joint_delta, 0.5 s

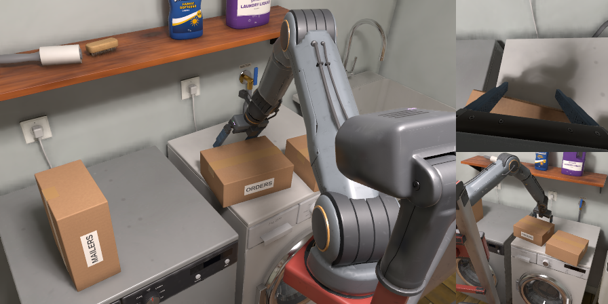R joints 41 56 87 56 22 -70, 632 -442 926, 51 -3 -86, -32 -93 -16, 128. Torso joints 787. Camera -147 538 1774, 52 -63 -58, -76 -65 3

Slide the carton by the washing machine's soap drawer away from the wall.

R535428669757456241500
